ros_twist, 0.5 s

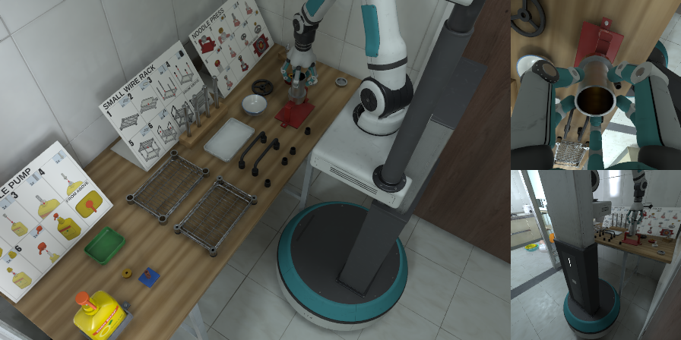R 423 -185 951, 0 0 -100, -80 59 0, 58, tips 0 -37 146, 35 -11 146, 22 30 147, -22 30 146, -35 -11 147. Base. Camera -117 936 2093, 32 -48 -82, -83 -56 1

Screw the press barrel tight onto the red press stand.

twist: {linear: {x: 0.001, y: 0.001, z: -0.001}, angular: {x: 0.00, y: 0.00, z: 0.00}}
gripper: {position: 0.050}
thumb: {thumb_x: 0.000, thumb_y: 0.007, thumb_z: 0.001}
index: {index_x: -0.006, index_y: 0.002, index_z: 0.000}
middle: {middle_x: -0.006, middle_y: -0.010, middle_z: -0.002}
ring: {ring_x: 0.006, ring_y: -0.008, ring_z: 0.001}
little: {little_x: 0.009, little_y: 0.002, little_z: 0.000}
cmd_vel: {linear: {x: 0.000, y: 0.000}, angular: {z: 0.000}}
